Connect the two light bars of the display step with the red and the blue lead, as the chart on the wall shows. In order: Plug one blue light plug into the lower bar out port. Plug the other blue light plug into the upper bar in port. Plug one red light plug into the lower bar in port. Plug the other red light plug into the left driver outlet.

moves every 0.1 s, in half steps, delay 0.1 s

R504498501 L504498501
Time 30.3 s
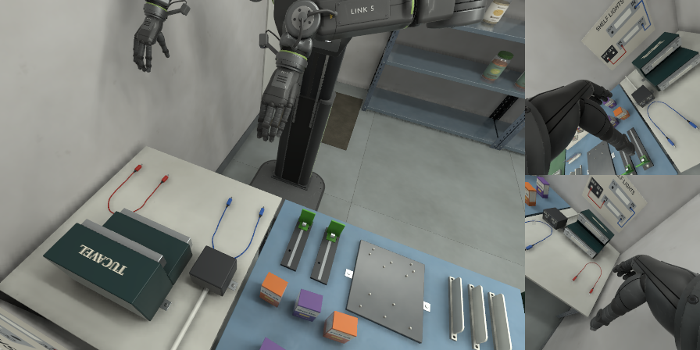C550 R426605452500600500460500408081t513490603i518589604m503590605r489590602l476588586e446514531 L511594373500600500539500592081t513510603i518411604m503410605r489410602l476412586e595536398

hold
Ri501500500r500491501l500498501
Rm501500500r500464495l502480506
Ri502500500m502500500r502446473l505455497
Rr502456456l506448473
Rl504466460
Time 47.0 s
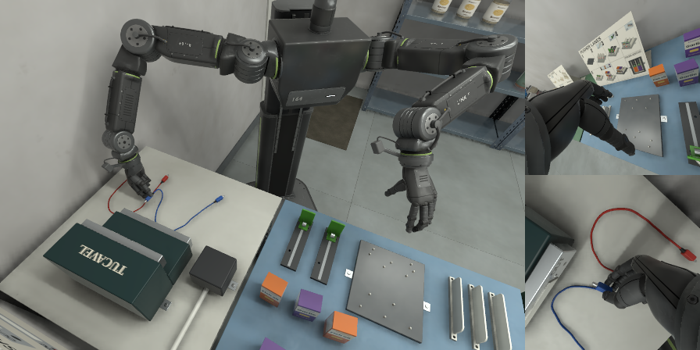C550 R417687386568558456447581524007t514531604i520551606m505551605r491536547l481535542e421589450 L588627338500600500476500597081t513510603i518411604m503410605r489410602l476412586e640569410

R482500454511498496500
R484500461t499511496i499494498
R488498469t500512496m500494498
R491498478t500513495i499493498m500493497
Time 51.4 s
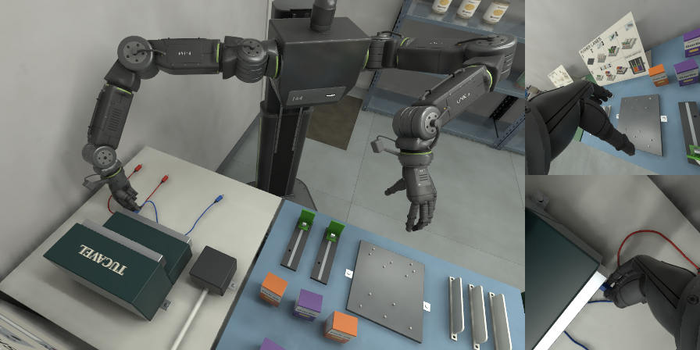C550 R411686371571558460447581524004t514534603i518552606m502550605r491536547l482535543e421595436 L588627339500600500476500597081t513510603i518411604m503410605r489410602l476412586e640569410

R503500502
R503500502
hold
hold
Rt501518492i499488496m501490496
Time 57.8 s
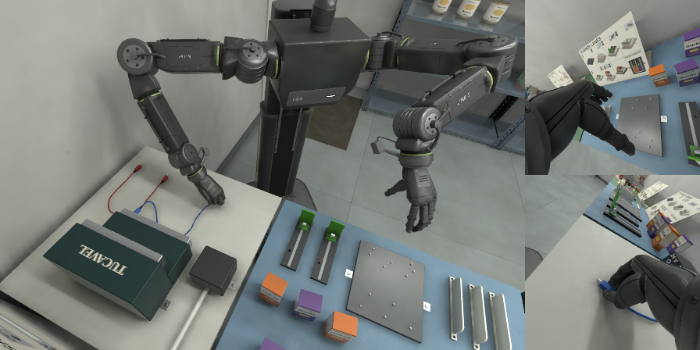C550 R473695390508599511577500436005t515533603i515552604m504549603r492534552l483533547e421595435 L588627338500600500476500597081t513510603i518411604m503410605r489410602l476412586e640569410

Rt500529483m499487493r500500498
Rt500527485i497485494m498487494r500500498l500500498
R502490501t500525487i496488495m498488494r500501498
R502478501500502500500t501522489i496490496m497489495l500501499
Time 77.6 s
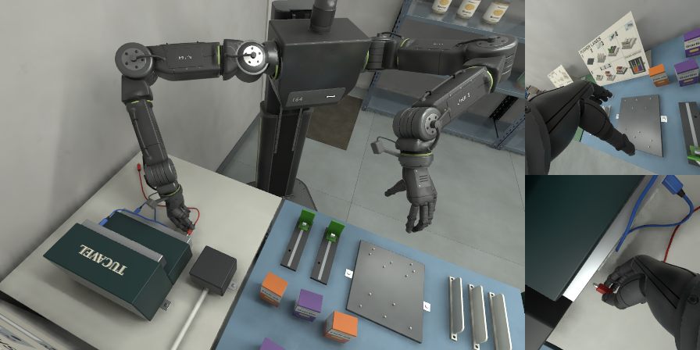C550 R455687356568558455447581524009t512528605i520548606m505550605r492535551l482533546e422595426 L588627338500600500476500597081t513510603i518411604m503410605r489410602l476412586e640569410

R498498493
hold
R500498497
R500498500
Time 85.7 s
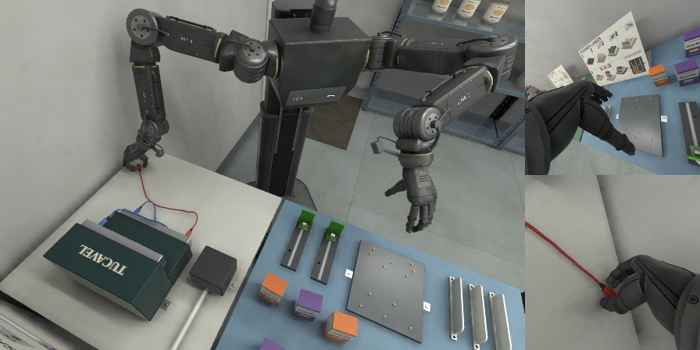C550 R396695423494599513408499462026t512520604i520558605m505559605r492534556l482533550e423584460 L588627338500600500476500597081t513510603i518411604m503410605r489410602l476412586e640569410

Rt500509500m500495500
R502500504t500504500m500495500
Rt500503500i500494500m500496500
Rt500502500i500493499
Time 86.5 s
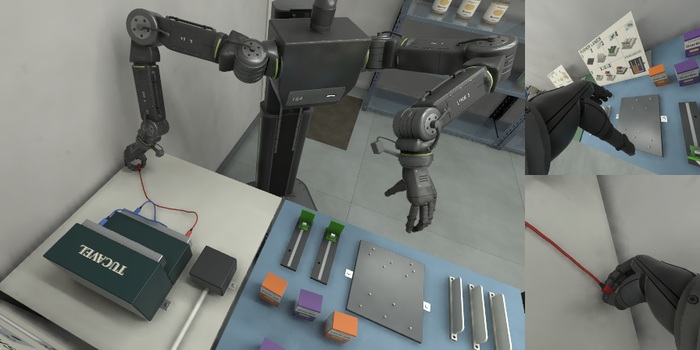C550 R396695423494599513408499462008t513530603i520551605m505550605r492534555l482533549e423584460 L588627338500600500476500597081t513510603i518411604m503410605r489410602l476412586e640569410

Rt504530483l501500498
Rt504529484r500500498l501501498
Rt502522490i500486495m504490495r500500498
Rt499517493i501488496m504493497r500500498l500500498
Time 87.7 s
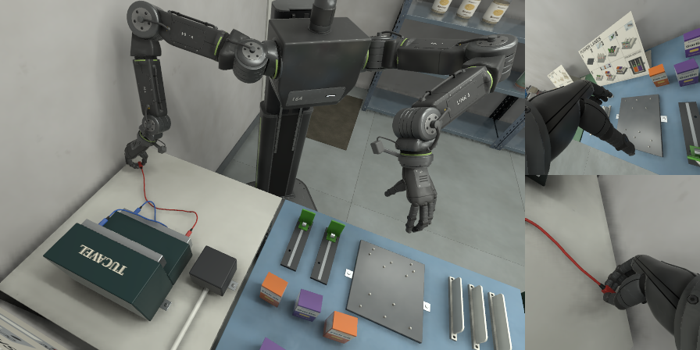C550 R398690421494599513409500459008t511530604i519550604m506550605r492535548l482535543e424581462 L588627338500600500476500597081t513510603i518411604m503410605r489410602l476412586e640569410

R584462457496448502500t502521491i499492497m499489495
R594470450496442502500t503522490i499491496m499488494r500501499
R605474446497436500500i498490496
R611478440496432502500t503521491i498491497
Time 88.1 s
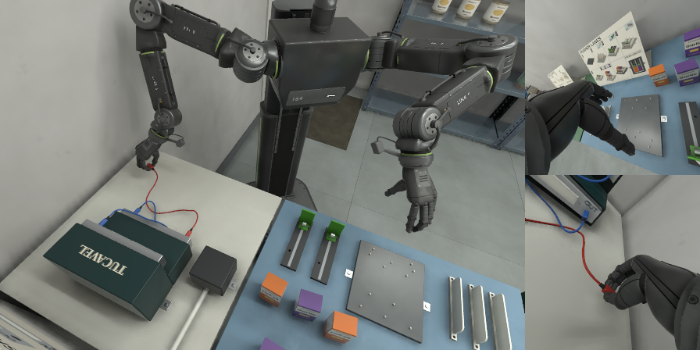C550 R414682412488599508429497430007t511531603i520549604m506550605r491536547l482535543e426576466 L588627338500600500476500597081t513510603i518411604m503410605r489410602l476412586e640569410

R618482438496430502500
R623488434494426501500t502520492
R626492431496424499500t502519492i499491497m499489495
R627494429496422499500t502517493i499492497
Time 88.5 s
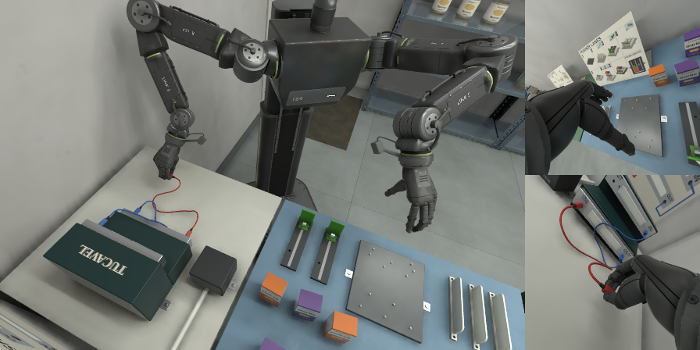C550 R434679400485599500465495407007t512531604i519550605m506550605r491536547l482535543e425577462 L588627338500600500476500597081t513510603i518411604m503410605r489410602l476412586e640569410

R628496428494422498500t502516494i499493498m499490496
R628498428494422498500t502515494m498491496
R626502427494422498500t501514495i499494498
R622504426494424498500t501513496
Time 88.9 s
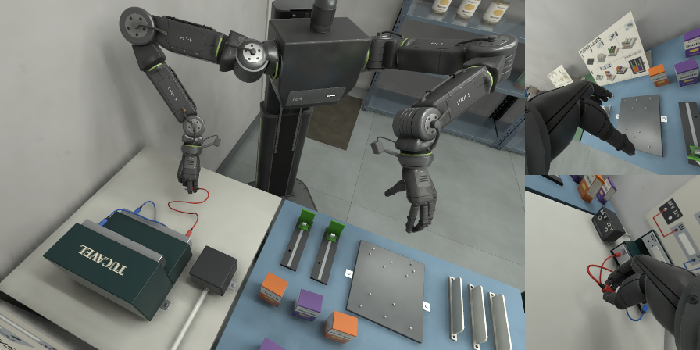C550 R456679387487599491511493401007t512530604i519550605m505550605r491536547l482535543e422581451 L588627338500600500476500597081t513510603i518411604m503410605r489410602l476412586e640569410

R617506425495424496500t501512496i499494498m500492497
R612508426495426496500
R605510428495428496500i499495498m500493497
R597512430495432496500t501512496
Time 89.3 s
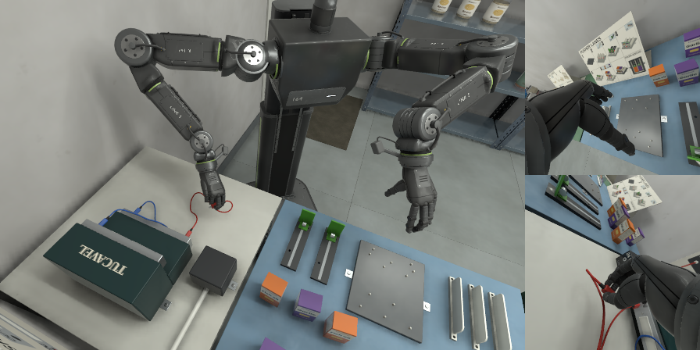C550 R477680373493599485554491416008t512530604i519550605m505550605r491536547l482535543e421589435 L588627338500600500476500597081t513510603i518411604m503410605r489410602l476412586e640569410

R588512431496436495500m500494497
R575512436496442495500
R562512439495450494500m500493497
R547514443495458494500t501513495
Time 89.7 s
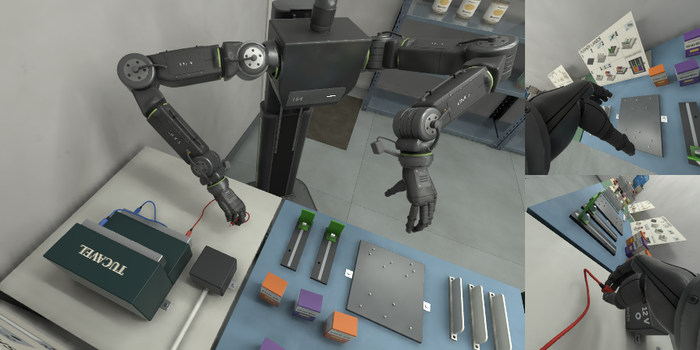C550 R491683361502598483581489443008t512530604i519550605m505550605r491536547l482535543e424599421 L588627338500600500476500597081t513510603i518411604m503410605r489410602l476412586e640569410

R532514447496466495500
R517510463498478496500
R509504482t501514495i500494498m499492496
Rt501515495i499493498m499491496
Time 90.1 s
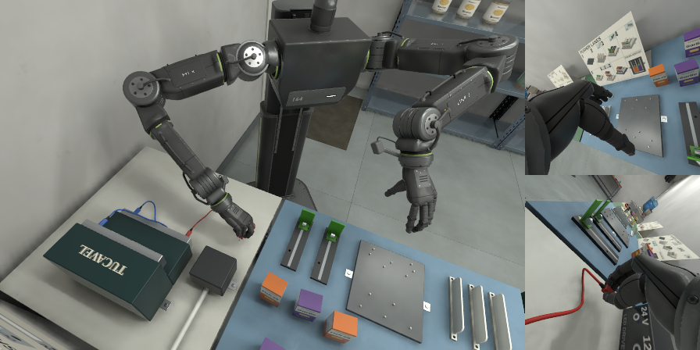C550 R497686352508598482590485459008t512530604i519550605m505550605r491536547l482535543e427608414 L588627338500600500476500597081t513510603i518411604m503410605r489410602l476412586e640569410

Rt500511496i500495498m500493497
Rt500510496m500494497
Rt500510497i500496499
hold
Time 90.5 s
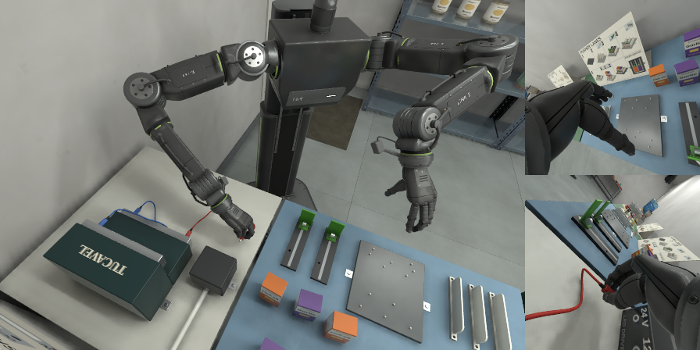C550 R497686352508598482590485460008t512530604i520550605m505550605r491536547l482535543e428608413 L588627338500600500476500597081t513510603i518411604m503410605r489410602l476412586e640569410

Rt501512496i499496499
hold
Rt501511496
R496498492t500510497
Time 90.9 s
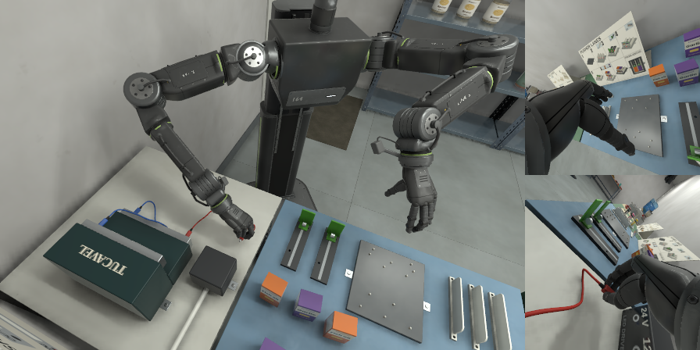C550 R497686352508598482590485460008t512530604i520550605m505550605r491536547l482535543e428608413 L588627338500600500476500597081t513510603i518411604m503410605r489410602l476412586e640569410

R489498474499500502500t500509497
R483498460
R480500453497500500500m500494498
R480500456
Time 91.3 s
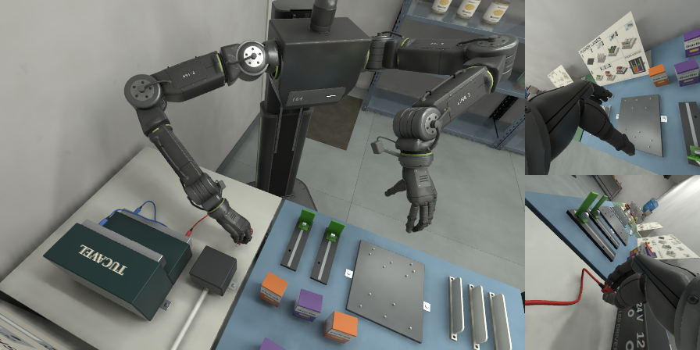C550 R494686347508598482590485460008t512530604i520550605m505550605r491536547l482535543e428609412 L588627338500600500476500597081t513510603i518411604m503410605r489410602l476412586e640569410

R483498463t501512496i499495498m500493497
R487498473t501513495
R491498481499500502500t501511496
R492498487t500508497i499497499m499495498
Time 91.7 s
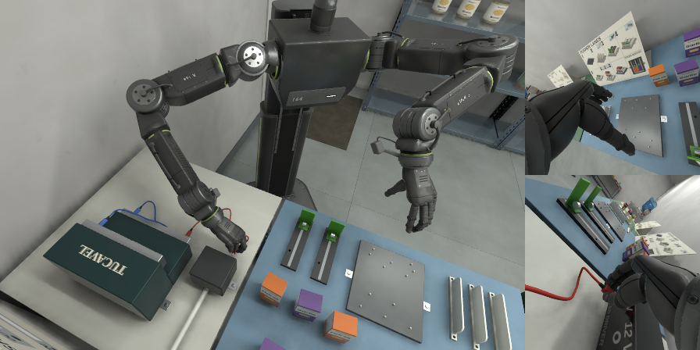C550 R491686340508598481591485460008t512530604i520550605m506550605r491536547l482535543e430611410 L588627338500600500476500597081t513510603i518411604m503410605r489410602l476412586e640569410

R496498489t500509497
R498498493t501510497i499496499m499494497
R499498494t501512496i500495498m499493497
hold
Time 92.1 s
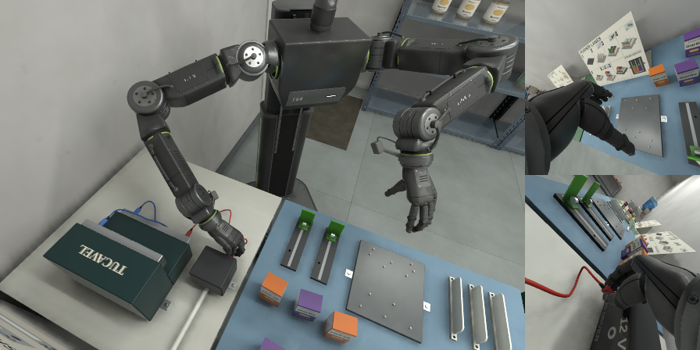C550 R490686338507598481591485460008t512530604i519550605m505550605r491536547l482535543e430612410 L588627338500600500476500597081t513510603i518411604m503410605r489410602l476412586e640569410

hold
hold
Rt501513495i499494498
Rt501516494i498493498m500491496
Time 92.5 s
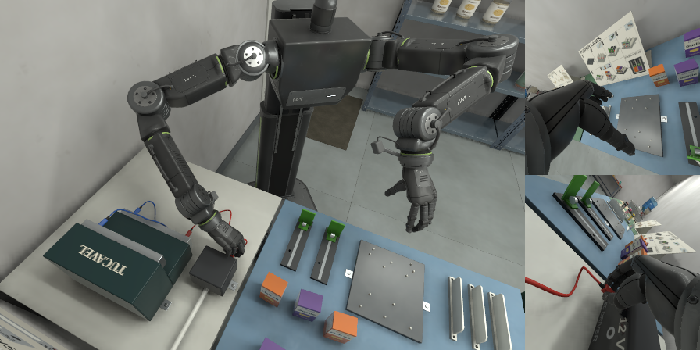C550 R490686338507598481591485460008t513530604i520550605m505550605r491536547l482535543e430612409 L588627338500600500476500597081t513510603i518411604m503410605r489410602l476412586e640569410

R500498500t502524489i498489496m500487493
Rt502525488i498488495m499486493
R501498498
R500500497t502525488
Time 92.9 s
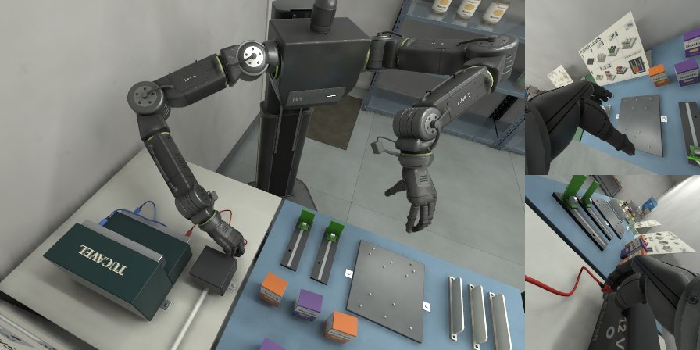C550 R490686338507598481591485460007t513531604i520550605m505550605r491536547l482535543e430612409 L588627338500600500476500597081t513510603i518411604m503410605r489410602l476412586e640569410

R499500494t503528485i497486494m500484491
R498498493t504531482i497484493m501483490
R496498492t504534479i497482491m499481489
R496498492i496482492m496482490
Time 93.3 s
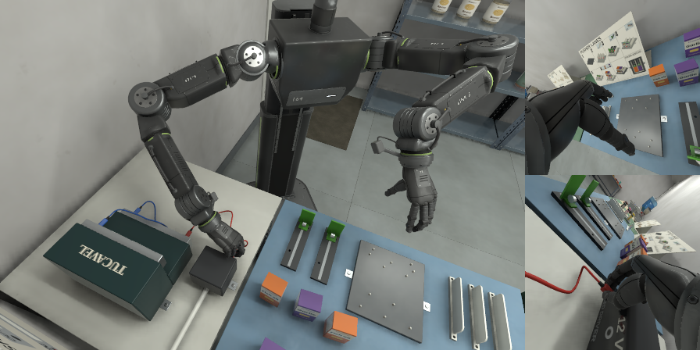C550 R490686337508598481591485460006t514531603i520550605m507549605r491536547l482535543e431613409 L588627338500600500476500597081t513510603i518411604m503410605r489410602l476412586e640569410

Rt502533480
Rt501532481i501480491m498481489
hold
hold
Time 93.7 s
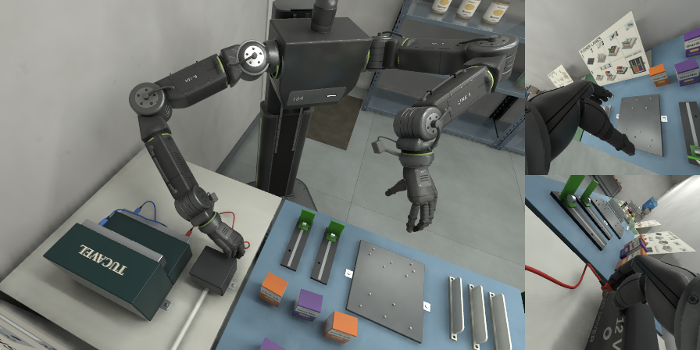C550 R490686336508598481591485461005t515532603i517551605m506549605r491536547l482535543e431613408 L588627339500600500476500597081t513510603i518411604m503410605r489410602l476412586e640569410

hold
hold
R494500498499488502500
R493500500496476502500
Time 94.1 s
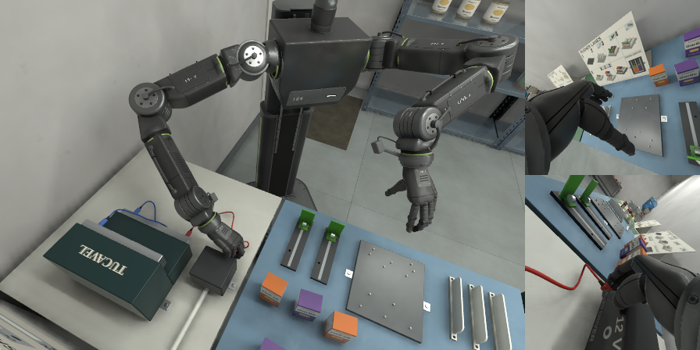C550 R490686336508598481591485461006t515532603i520551605m506549605r491536547l482535543e431613409 L588627339500600500476500597081t513510603i518411604m503410605r489410602l476412586e640569410

R493500500496466502500t499532481i497481491
R494500501496466502500
R496498499497476500500
Ri499479490
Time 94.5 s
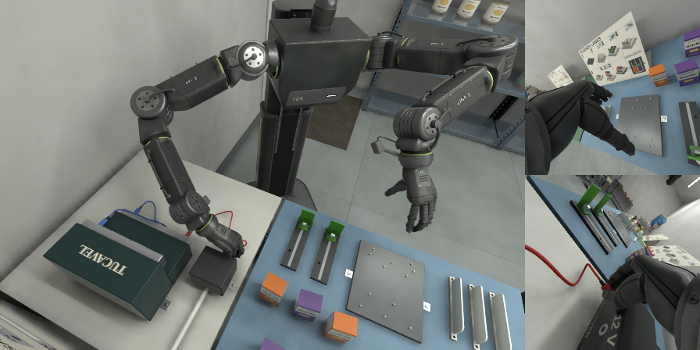C550 R490686337510598481596486477005t515532603i517551605m505549605r491536547l482535543e432615408 L588627338500600500476500597081t513510603i518411604m503410605r489410602l476412586e640569410

hold
hold
Rt498532481i497481491
hold
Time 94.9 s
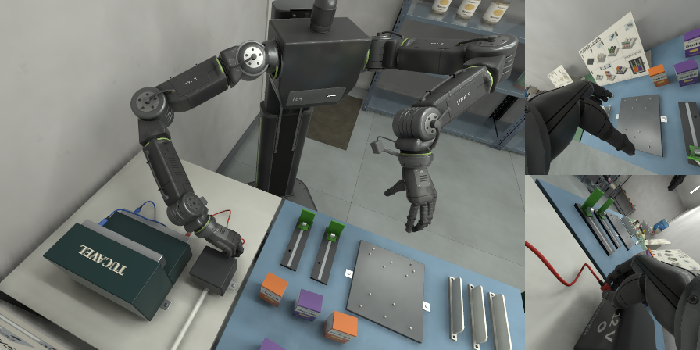C550 R489686337511598481597485482006t515532603i521550605m506549605r491536547l482535543e432616407 L588627338500600500476500597081t513510603i518411604m503410605r489410602l476412586e640569410

hold
Ri502478490
hold
Rt498532482i501479490
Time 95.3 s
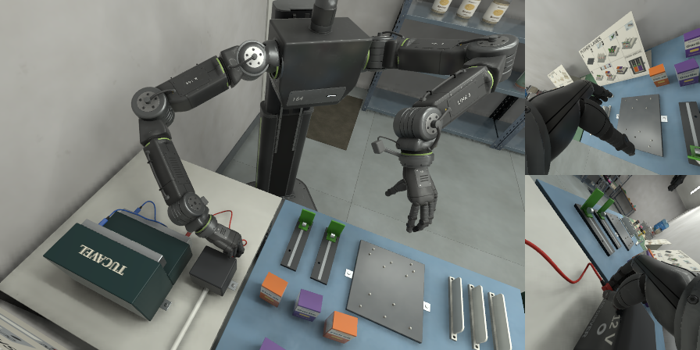C550 R489686337511598481597485482005t514532603i517551605m505549605r491536547l482535543e432616407 L588627338500600500476500597081t513510603i518411604m503410605r489410602l476412586e640569410

Rt497532481i498481491
Rt497533481i497483492
R501500496i498482492
R500500493i500480490
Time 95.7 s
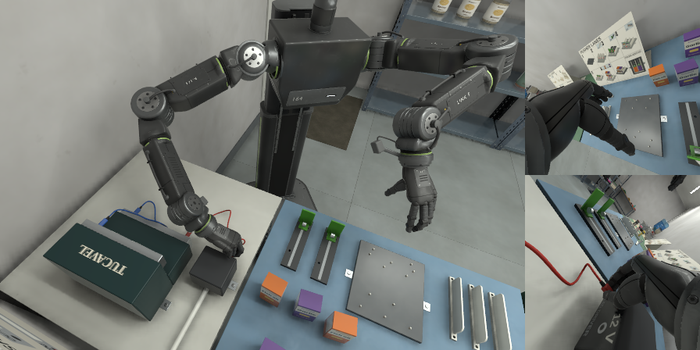C550 R489686337511598481597485482006t513531603i520550605m505549605r491536547l482535543e432616407 L588627339500600500476500597081t513510603i518411604m503410605r489410602l476412586e640569410

R502500491i496484493m499482490
R498500489i497483492
R496500485
R496498482t497533481i498481491
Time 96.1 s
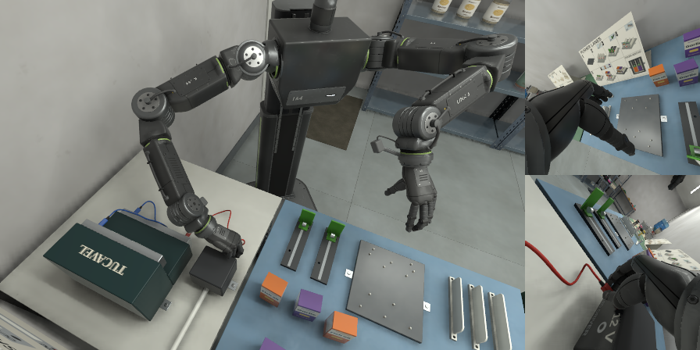C550 R489686337511598481597485482006t514531603i518550605m504549605r491536547l482535543e433616407 L588627339500600500476500597081t513510603i518411604m503410605r489410602l476412586e640569410

R493500482t496531481i500478489m500482489
R495500486
Rt494532481i496482492m500483490
R496500492
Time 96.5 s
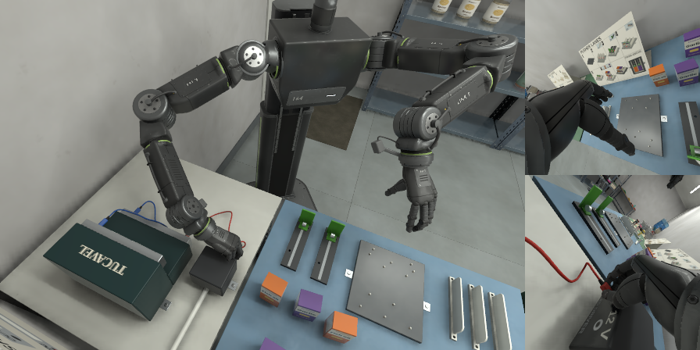C550 R489686335511598481597485482006t516531603i521551605m505548604r491536547l482535543e433617406 L588627339500600500476500597081t513510603i518411604m503410605r489410602l476412586e640569410

hold
Rt503534479i500480491
hold
hold
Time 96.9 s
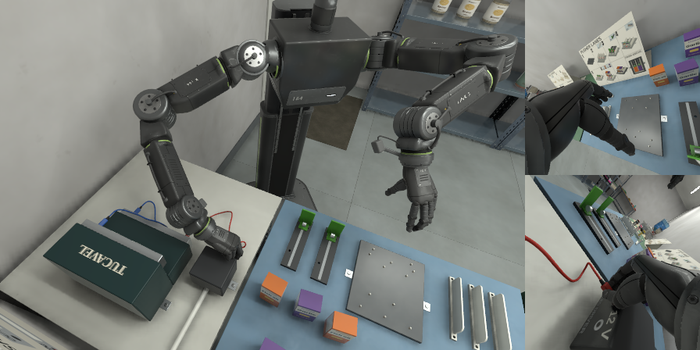C550 R489686335511598481597486482005t516533603i514551605m504548605r491536547l482535543e433617406 L588627339500600500476500597081t513510603i518411604m503410605r489410602l476412586e640569410

hold
hold
R498498499t499532480
R499498504
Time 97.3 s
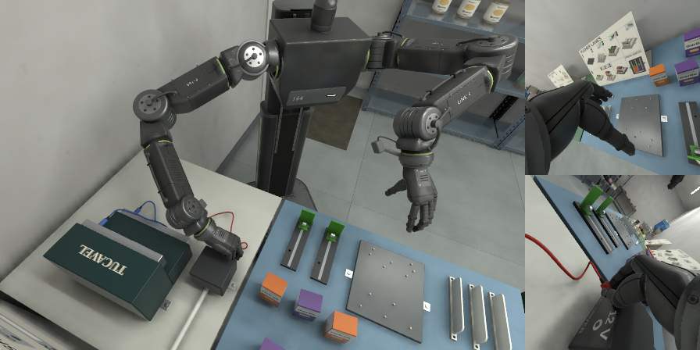C550 R489686335511598481597485482004t518533603i514551605m504548605r491536547l482535543e434617406 L588627339500600500476500597081t513510603i518411604m503410605r489410602l476412586e640569410

R500500507
R500500507
Rt499532481
R501498506
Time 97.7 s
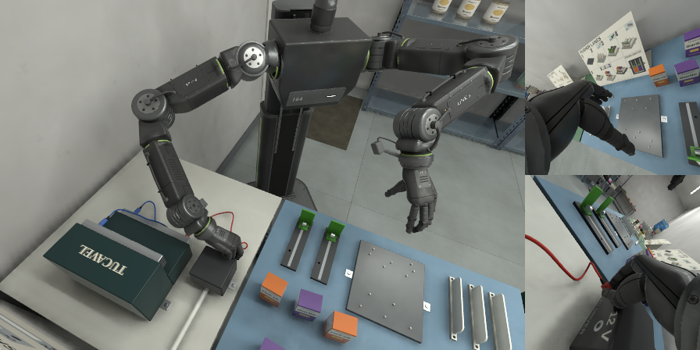C550 R489686335511598481597485482004t517533603i514551605m504548605r491536547l482535543e433616407 L588627338500600500476500597081t513510603i518411604m503410605r489410602l476412586e640569410

hold
hold
Rt499525487i503484494m500486493
R499498502t499509497i502494499m500495498
Rt500499500i499500500m501500500
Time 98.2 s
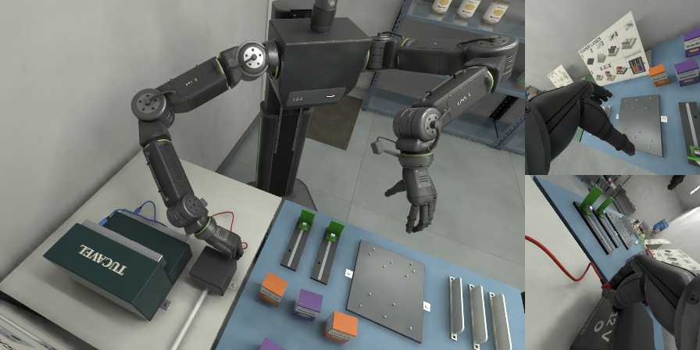C550 R489686335511598481597485482005t516533603i514552605m501548605r491536547l482535543e433616407 L588627338500600500476500597081t513510603i518411604m503410605r489410602l476412586e640569410

Rt500499500i499501500m503501500
R500500503t500499499i499501499m501502499
R500498503t500498499i499502499m500502499
R500488507t499492500i501507500m501506500r500499502l500500501
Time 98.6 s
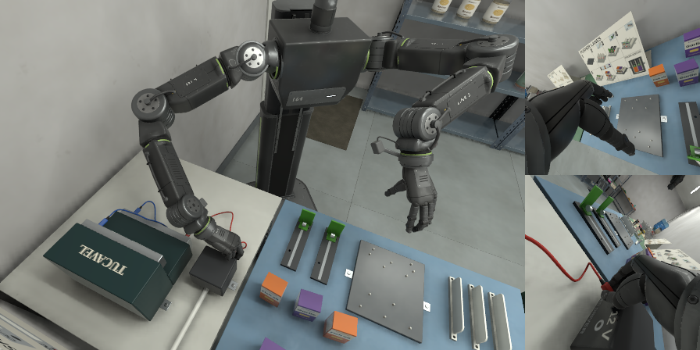C550 R489686335511598481597485482009t517531604i513553605m503551605r491536547l482535543e433616407 L588627338500600500476500597081t513510603i518411604m503410605r489410602l476412586e640569410

R500472510t497489501i502508500m501507500r500499503l501498503
R503448517t497491501i503505500r500497504l500498505
R503430522i504501500m501503500r500499505l500499503
R508422533
